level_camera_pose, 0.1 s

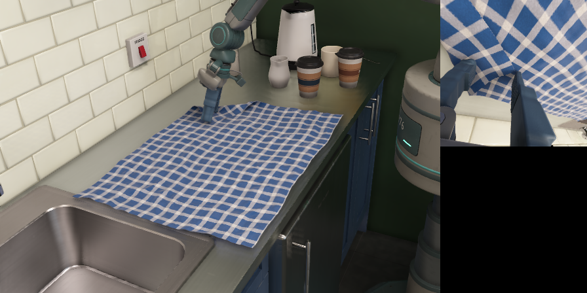R -73 632 1335, -29 95 -11, -18 -17 -97, 67. Camera 1564, -3 48 88, 100 5 0
R482658584471595489482483403067

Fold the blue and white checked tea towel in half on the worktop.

R482658584471595488482483403067
